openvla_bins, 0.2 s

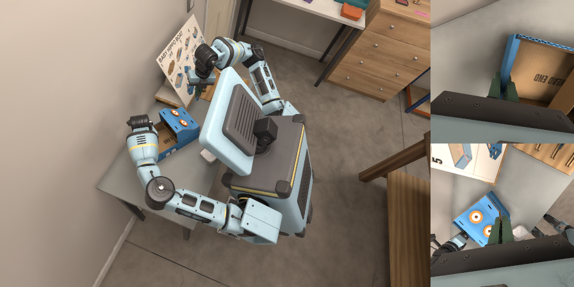R -82 -234 1017, -23 50 83, 94 -11 32, 3. L -330 20 1069, -12 49 87, 77 -50 39, 9. Base. Camera 1881, 12 -48 -87

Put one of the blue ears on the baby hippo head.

109 157 100 130 108 105 0 128 128 128 128 128 128 0 128 128 128
